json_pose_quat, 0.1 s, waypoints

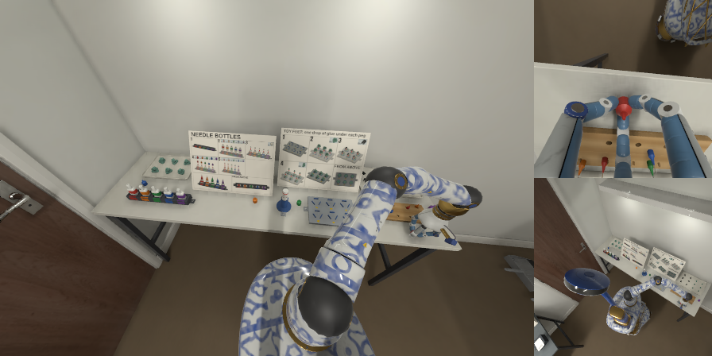R 234 -554 799, 1 1 -100, 67 74 2, 17, tips 0 -16 146, 15 9 146, -14 8 146. Base. Camera 18 135 1508, 67 -14 -73, -20 -98 0
{"arm": {"position": [0.234, -0.554, 0.799], "rotation": [0.001, 0.358, 0.934, 0.008], "gripper": 0.017, "thumb": [0.000, -0.016, 0.146], "index": [0.015, 0.009, 0.146], "middle": [-0.014, 0.008, 0.146]}, "base": [0.000, 0.000, 0.000]}

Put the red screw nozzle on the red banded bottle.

{"arm": {"gripper": 0.002, "thumb": [0.000, -0.010, 0.143], "index": [0.008, 0.004, 0.142], "middle": [-0.007, 0.004, 0.142]}}
